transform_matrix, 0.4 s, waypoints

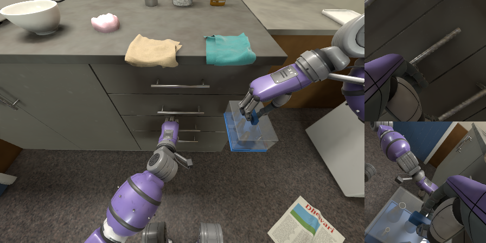R 439 -199 811, 0 0 -100, 0 100 0, 8, tips 15 37 123, 22 60 124, 6 60 124, -10 43 56. L 520 32 593, 51 -3 -86, -86 4 -51, 52, tips 15 -16 125, 21 -85 125, 4 -82 125, -12 -82 121. Base. Head 0 54. Camera 210 0 1102, 58 0 -81, 0 -100 0
right matrix: -1.000 0.000 0.002 0.439 0.000 1.000 0.000 -0.199 -0.002 0.000 -1.000 0.811; gripper: 0.008; thumb: 0.015 0.037 0.123; index: 0.022 0.060 0.124; middle: 0.006 0.060 0.124; ring: -0.010 0.043 0.056
left matrix: -0.052 -0.856 0.514 0.520 -0.999 0.042 -0.032 0.032 0.006 -0.515 -0.857 0.593; gripper: 0.052; thumb: 0.015 -0.016 0.125; index: 0.021 -0.085 0.125; middle: 0.004 -0.082 0.125; ring: -0.012 -0.082 0.121
base: 0.000 0.000 0.000
head: -0.001 0.950

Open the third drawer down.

right matrix: -1.000 0.000 0.002 0.439 0.000 1.000 0.001 -0.199 -0.002 0.001 -1.000 0.811; gripper: 0.000; thumb: 0.018 0.068 0.107; index: 0.020 0.042 0.116; middle: 0.005 0.045 0.116
left matrix: -0.015 -0.853 0.521 0.547 -1.000 0.011 -0.011 0.006 0.004 -0.521 -0.853 0.552; gripper: 0.040; thumb: 0.015 -0.020 0.125; index: 0.021 -0.075 0.125; middle: 0.004 -0.073 0.126; ring: -0.012 -0.074 0.121
